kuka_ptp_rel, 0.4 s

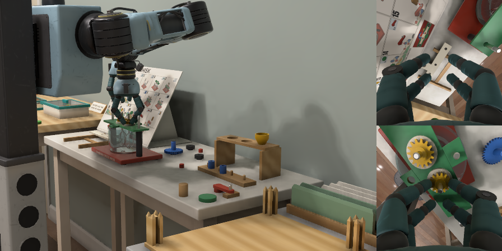R joints 99 6 -107 107 -87 73 -40, 338 51 129, 2 -1 -100, 75 -66 2, 24, tips 19 -18 131, 19 21 131, -19 13 129, -19 -13 129. L joints 106 56 -112 108 -84 79 -111, 459 238 171, 1 0 -100, -95 -33 0, 26, tips 18 21 131, 19 -21 131, -19 -21 131, -19 21 131. Torso joints 716. Base. Camera -755 -1329 430, 69 70 -18, 71 -70 0

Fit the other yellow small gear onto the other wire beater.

R: PTP_REL {A1 2.18, A2 1.25, A3 2.63, A4 1.15, A5 2.70, A6 2.30, A7 0.01}
R: GRIP(40.1)
R: SET_thumb({thumb_x 0.0, thumb_y -12.9, thumb_z 0.4})
R: SET_index({index_x 0.0, index_y 14.6, index_z 1.2})
R: SET_middle({middle_x 0.0, middle_y 11.7, middle_z 1.2})
R: SET_ring({ring_x 0.0, ring_y -11.7, ring_z 1.2})
L: GRIP(26.0)
